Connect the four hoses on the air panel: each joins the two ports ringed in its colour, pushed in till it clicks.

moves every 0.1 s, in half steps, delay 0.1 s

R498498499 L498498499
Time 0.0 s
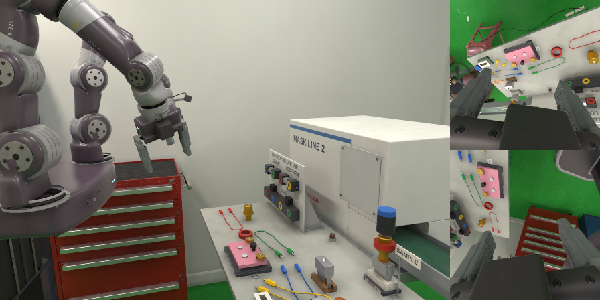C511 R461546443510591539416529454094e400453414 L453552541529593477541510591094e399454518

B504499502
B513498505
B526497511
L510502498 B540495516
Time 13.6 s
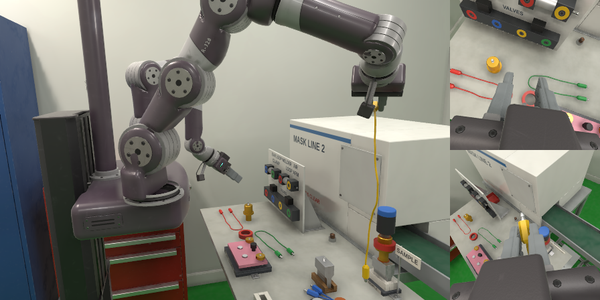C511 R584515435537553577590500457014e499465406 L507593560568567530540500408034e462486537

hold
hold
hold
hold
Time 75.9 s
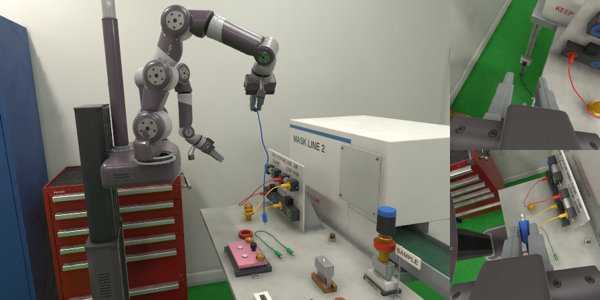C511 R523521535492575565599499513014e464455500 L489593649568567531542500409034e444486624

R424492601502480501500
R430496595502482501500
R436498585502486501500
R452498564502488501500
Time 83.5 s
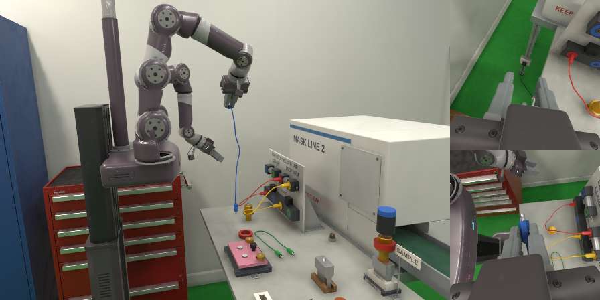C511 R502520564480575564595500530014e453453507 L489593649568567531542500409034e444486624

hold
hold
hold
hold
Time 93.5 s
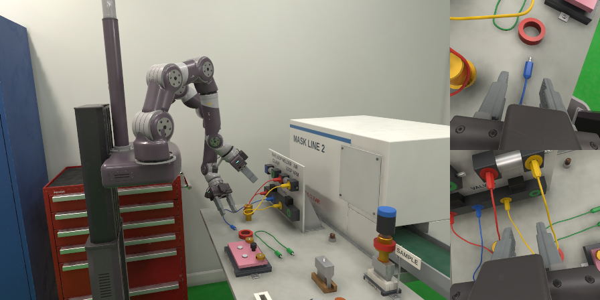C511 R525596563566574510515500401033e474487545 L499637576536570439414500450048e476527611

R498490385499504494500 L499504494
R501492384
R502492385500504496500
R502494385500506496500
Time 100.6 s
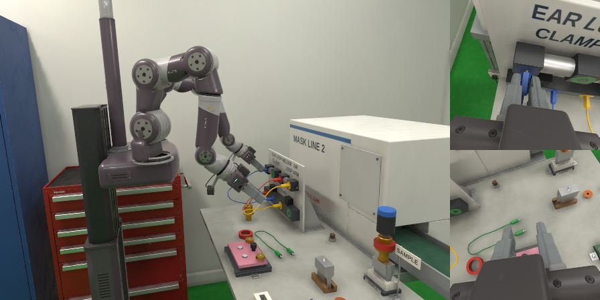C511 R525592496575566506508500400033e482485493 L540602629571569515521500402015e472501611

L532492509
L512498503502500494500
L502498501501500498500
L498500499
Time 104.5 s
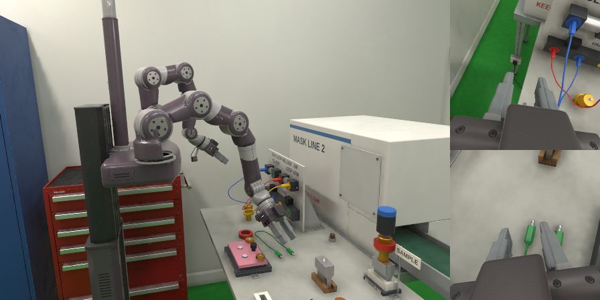C511 R552640515547569445424500434040e504535537 L495593638570567526535500406034e449486618

R501528491
R500524493
R500516496
R499510497
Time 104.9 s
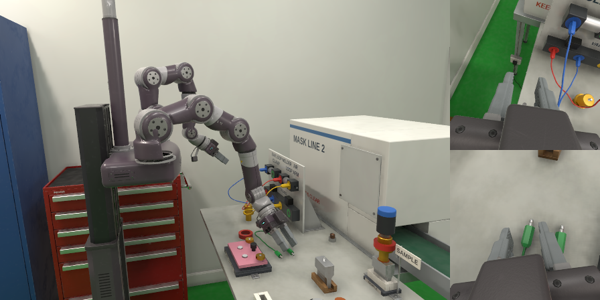C511 R553646513548569446425500434039e504541535 L496593637570567526535500406034e449486618

R498508499502500501461
hold
hold
hold
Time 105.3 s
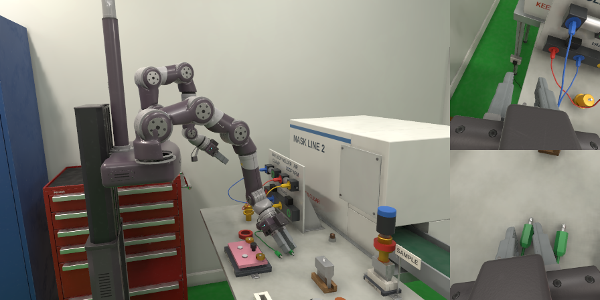C511 R553648513547570446425500434015e504543535 L496593637570567526535500406034e449486618

R499496497500498500500
R499480497500492500500
R498460499500482500500
R488438507500470500500
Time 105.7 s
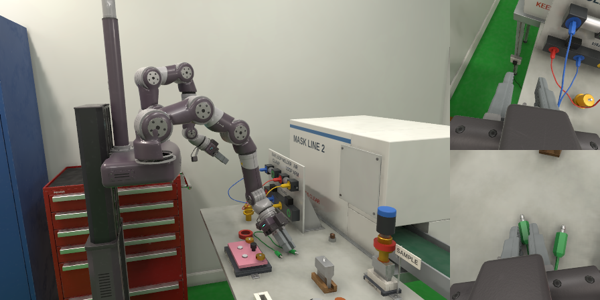C511 R553647513549570447427500432014e504541535 L496593637570567526535500406034e449486618

R478424516500462500500
R462418530500454500500
R451420542500450500500
R449434553500446500500
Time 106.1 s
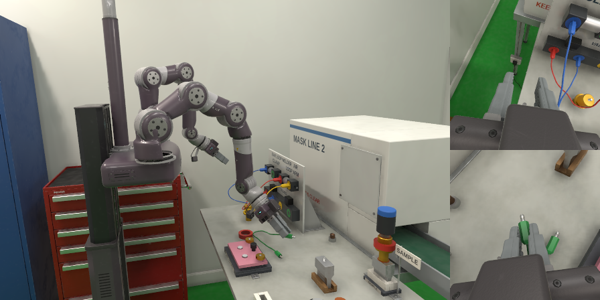C511 R549632516561570462447500415014e500524533 L496593637570567526535500406034e449486618

R455452559500446500500
R467478562501448498500
R479498562503450499500
R493514559502452501500
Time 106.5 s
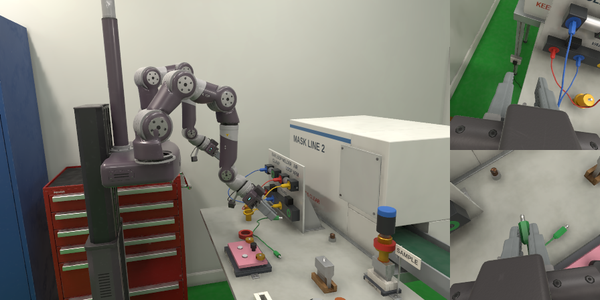C511 R539622528571569487483500402014e493513534 L495593637570567526535500406034e449486618

R505524551500458500500
R523532538500466500500
R538534527502474501500
R548530521502482501500
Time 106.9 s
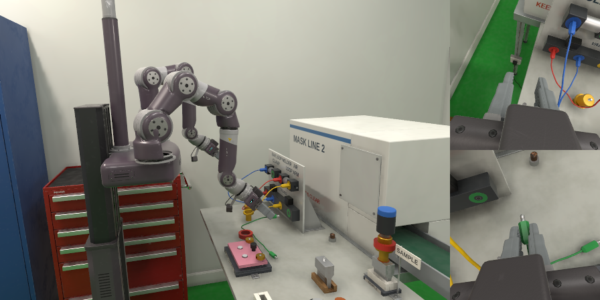C511 R540625538572569507510499401014e494517533 L496593637570567526535500406034e449486618

R548522521500488500500
R535512530
R519506541
R503502559
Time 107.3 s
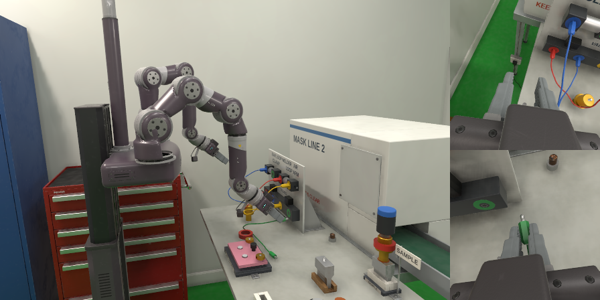C511 R550631544570570515522500402014e498523531 L496593637570567526535500406034e449486618

R492498568
R487498561
R489498543
R493500522
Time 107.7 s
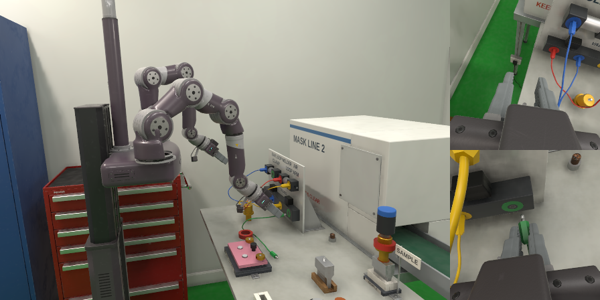C511 R550632557570570515522499402014e495524540 L496593638570567526535500406034e449486617

hold
R498498499
hold
hold
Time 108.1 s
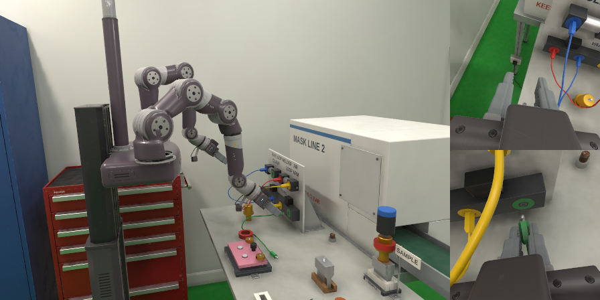C511 R549632561570570515522500402014e494525542 L496593637570567526535500406034e449486618

hold
R501498498
R511500498501504498500
R521500497502508497500
R522500500
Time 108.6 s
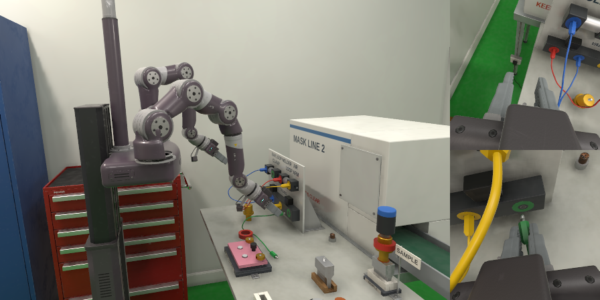C511 R551632561571569515520500402014e494525542 L496593637570567526535500406034e449486618

R519498500
R518498502
R517498504
R521496504500502496500
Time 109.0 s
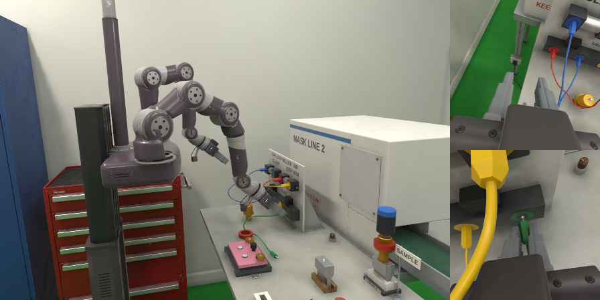C511 R554632561571569514519500402014e495526542 L495593637570567526535500406034e449486618

R526494505502502494500
R527494506502500494500
R532494506503500492500
R534492506
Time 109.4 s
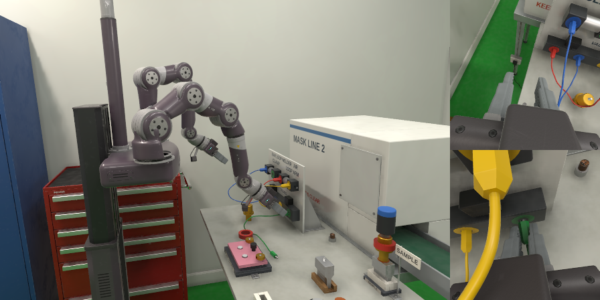C511 R556632561572569513519500402014e496527542 L495593637570566526535500406034e449486618

R528490504
R526492505
R524494503
R513496501502502494500
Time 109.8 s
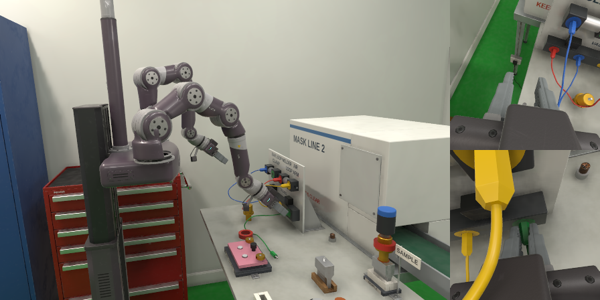C511 R557632561572568514519500402014e496527542 L495593637570566526535500406034e449486618

R503496499501502498500
R497498498
R495498497502502501500
R495500497
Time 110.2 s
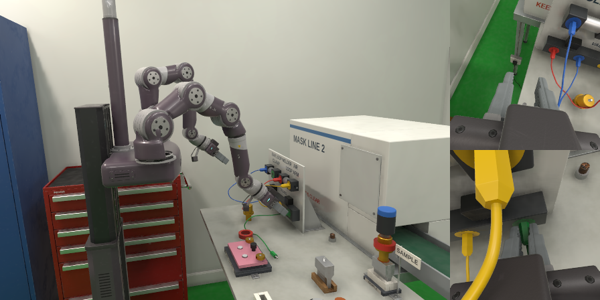C511 R557632561572568513518500402014e496527542 L496593638570567526535500406034e449486618

R495500497499500502500
hold
hold
R497500498
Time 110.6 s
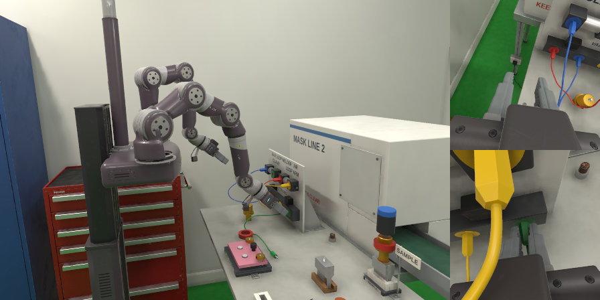C511 R557632562572568513518500402014e496527542 L496593637570567526535500406034e449486618

R498500496500500500520
hold
R498498499
hold
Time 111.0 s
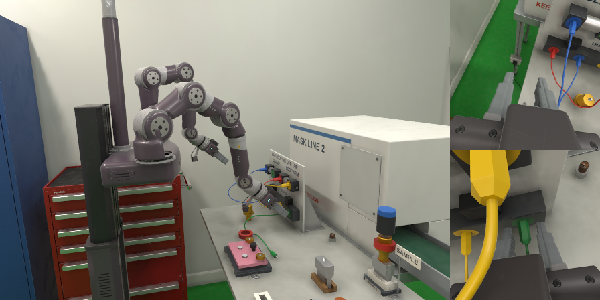C511 R556632561572568513518500402034e496527542 L495593637570567526535500406034e449486618

R498496499
R488484492
R476468485499502502500
R469456471501504503497
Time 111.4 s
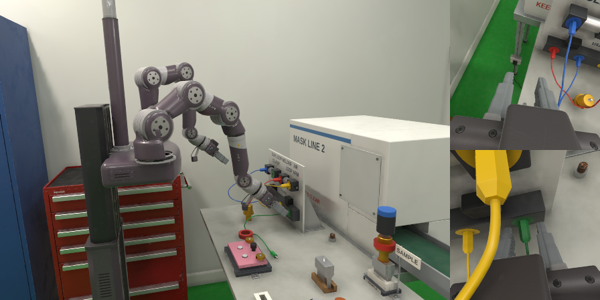C511 R555630561572568513518500402034e496526542 L496593638570567526535500406034e449486618

R468454451501508503500
R477462426499514502500
R487476406499522502500
R493488396500534504500
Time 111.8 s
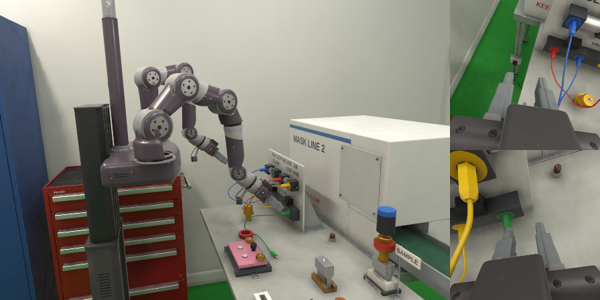C511 R549622549571570508511500401031e494515538 L495593638570567526535500406034e449486618

R493496396500544504500
R491502404498552503500
R487504416498556503500
R485508426500558504500
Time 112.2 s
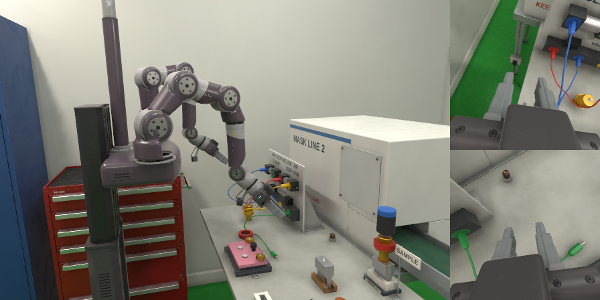C511 R548622529568572486479500402031e496512532 L496593637570567526535500406034e449486618

R484510433501558503500
R483514441501556503500
R481518448501556503500
R480524457501558503500
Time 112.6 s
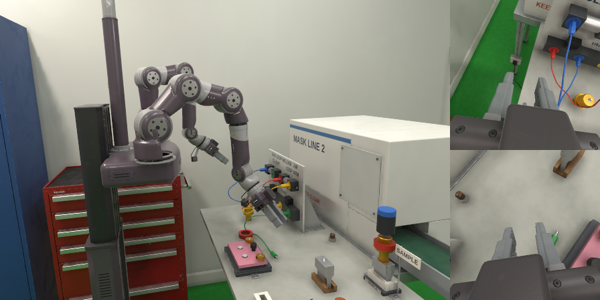C511 R545625516555574462442500418031e499514532 L496593637570567526535500406034e449486618

R479530465501558503500
R477536476503556502500
R476538482503554502500
R476538489503550502500
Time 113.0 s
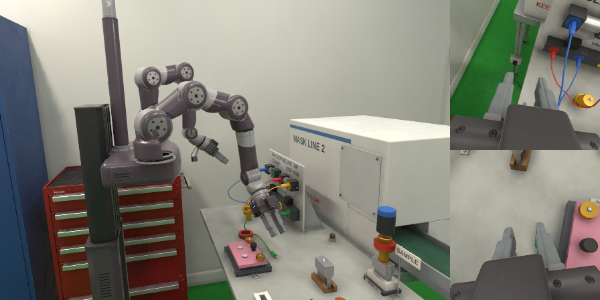C511 R542631510537576446417500444031e503520534 L496593637570567526535500406034e449486618

R477538495502546501500
R482530498502536501500
R487522499502524501500
R493510500503512499500
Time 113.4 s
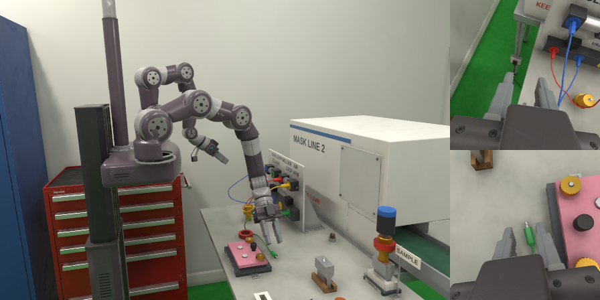C511 R538639509515577438403500476031e506529535 L496593637570567526535500406034e449486618

R496502500
hold
hold
R499514497
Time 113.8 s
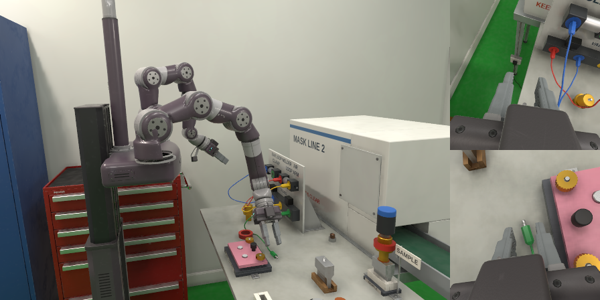C511 R537640509513578438402500479031e507531535 L496593637570567526535500406034e449486618

R499528497
R499532497
R498528499
R497520498
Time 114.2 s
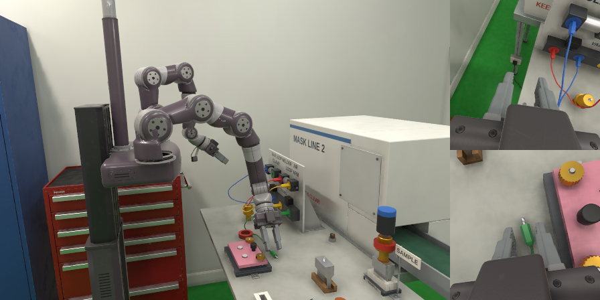C511 R537646509513578438402500479031e507535535 L496593637570567526535500406034e449486618

R498512499500500500469
R498506499
hold
hold
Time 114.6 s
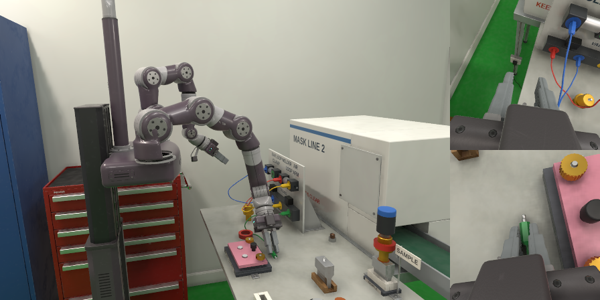C511 R537648509513577438402500479014e507539535 L495593637570567526535500406034e449486618

R500498500
R500478500501492498500
R500452500501482498500
R495422504500470500500
R492402509499462502500
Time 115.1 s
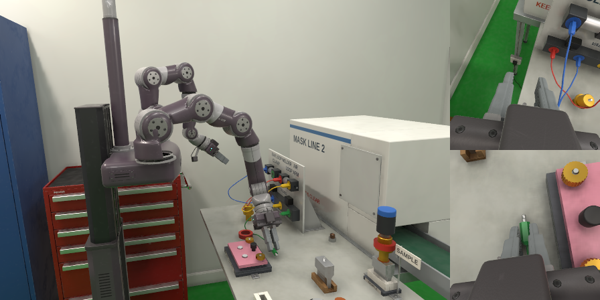C511 R537645509516578439403501475014e506533535 L496593637570567526535500406034e449486618

R486392517499454502500
R482396524499448502500
R478406531500446500500
R475416536500446500500
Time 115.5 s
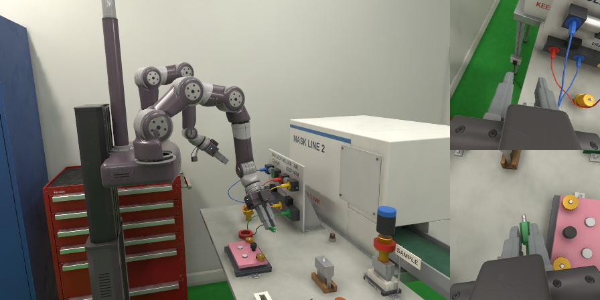C511 R535623513536578449418500443014e499510536 L496593637570567526535500406034e449486618

R471424545500444500500
R469432552500444500500e433432493
R467438562500446500500
R465442573499446502500
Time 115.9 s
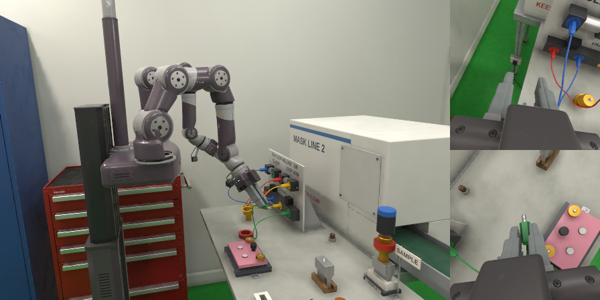C511 R529606522554578467447501415014e486494535 L496593637570567526535500406034e449486617

R466448590499444502500
R467456607500444500500
R469466623500446500500
R469474630502450501500
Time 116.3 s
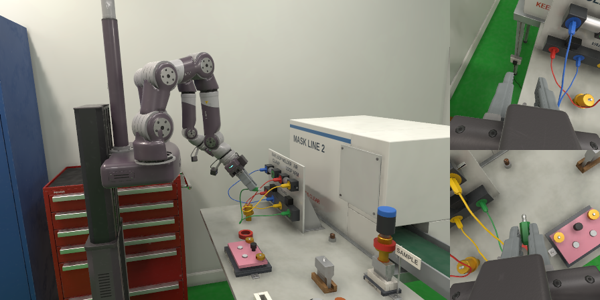C511 R522595541562577489484500401014e473483536 L496593637570567526535500406034e449486617

R475482636502454501500
R481490637502460501500
R493500636502468501500
R509508630502478501500
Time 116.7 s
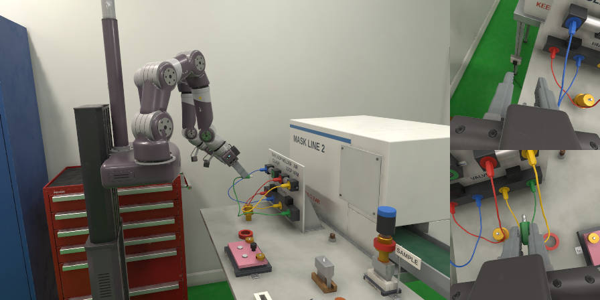C511 R516592569562578510516499401014e466482544 L495593637570567526535500406034e449486617

R530522617
R547532601501502498500
R564536582
R573532561503504499500
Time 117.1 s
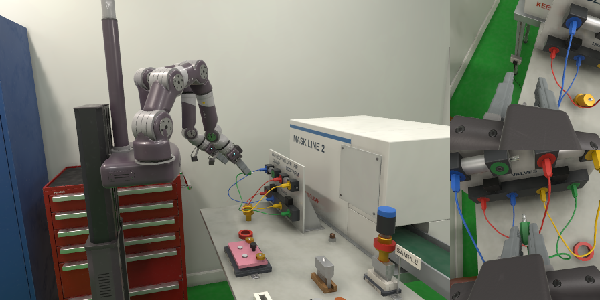C511 R522596593561578514524499403014e469490557 L495593638570567526535500406034e449486617

R566524538
R549516520
R526506507
hold
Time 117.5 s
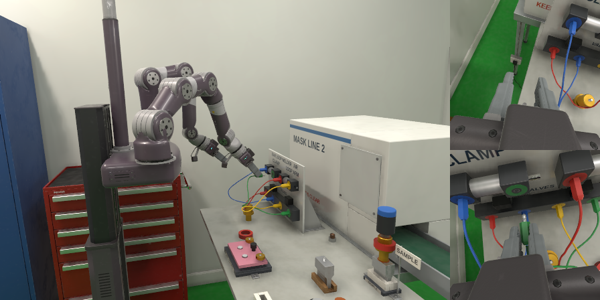C511 R535602602561578514522500402014e477500562 L496593638570567526535500406034e449486617

hold
R498498499
R499498497500502500500
R501498498
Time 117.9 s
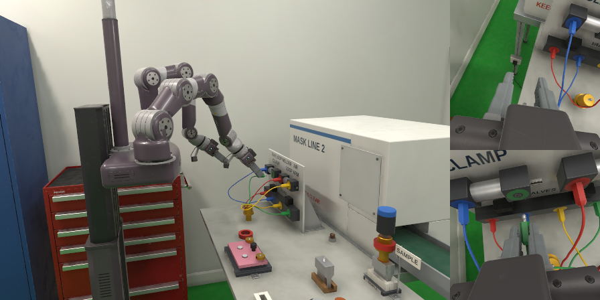C511 R536602603561578514522500403014e477501562 L495593638570567526535500406034e449486617

R508498503501498498500
R516496508500494496500
R525496509502494494500
R530496509
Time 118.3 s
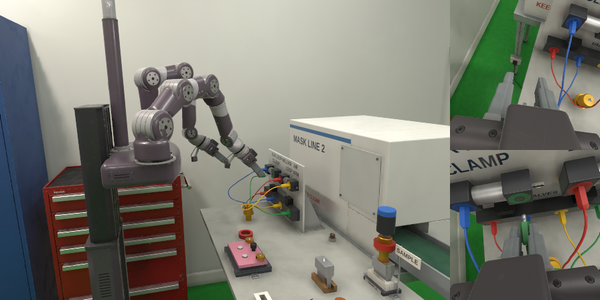C511 R538602604562577515523500403014e478502562 L496593638570567526535500406034e449486617

R526498507
R519498503501498498500
R516498501
R516496501
